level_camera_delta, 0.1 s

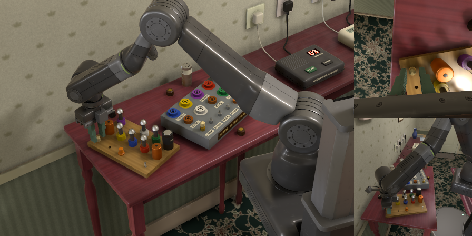R -282 1185 1385, 0 100 0, 69 0 73, 24. Camera 2025, -2 63 78, 100 3 0

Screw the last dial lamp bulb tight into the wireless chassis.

R500508500500500500500
